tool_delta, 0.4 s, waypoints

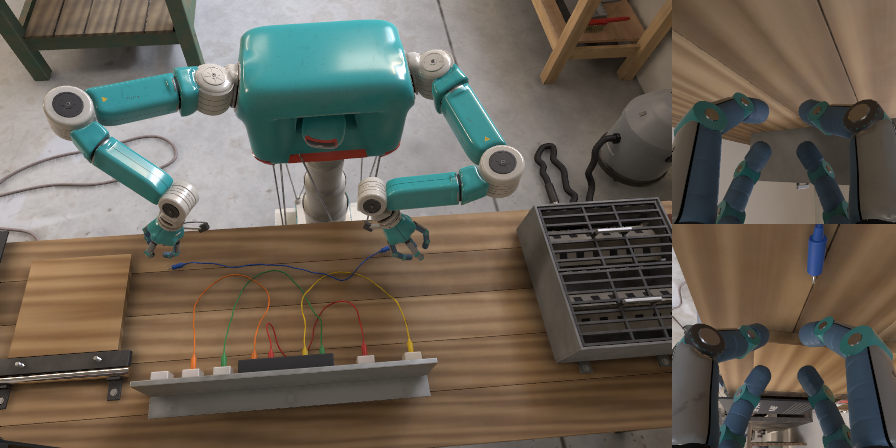R -443 1091 529, -47 87 -12, -42 -35 -84, 33, tips 0 -23 123, 23 0 123, 0 24 123, -23 0 123. L 217 1082 520, 58 76 -28, -21 47 86, 32, tips 0 23 123, 23 0 123, 0 -23 123, -23 0 123. Base. Camera 2015, 1 88 48, 100 -1 0

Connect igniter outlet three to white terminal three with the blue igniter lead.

R532489495484494489501t500500500i501500500m500501500r499500500 L527531475477477463501t500500500i499500500r501500500 B500500500
